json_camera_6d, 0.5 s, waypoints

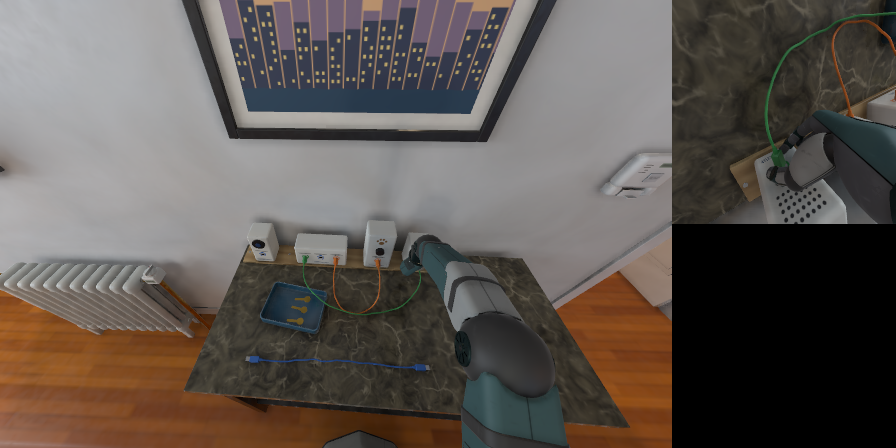R 308 156 836, 61 8 79, -70 52 49, 13, tips 16 29 124, 15 69 125, 6 45 65. Base. Head 75 45. Camera 769, 0 -71 -71
{"arm": {"position": [0.308, 0.156, 0.836], "rotation": [0.369, 0.851, -0.373, -0.704, 0.518, 0.486], "gripper": 0.013, "thumb": [0.016, 0.029, 0.124], "index": [0.015, 0.069, 0.125], "middle": [0.006, 0.045, 0.065]}, "base": [0.000, 0.000, 0.000], "head": [1.308, 0.787]}

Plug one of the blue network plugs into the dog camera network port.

{"arm": {"position": [0.293, 0.154, 0.816], "rotation": [0.380, 0.847, -0.370, -0.703, 0.525, 0.479], "gripper": 0.020, "thumb": [0.016, 0.022, 0.124], "index": [0.015, 0.071, 0.125], "middle": [0.006, 0.044, 0.073]}, "base": [0.000, 0.000, 0.000], "head": [1.308, 0.786]}
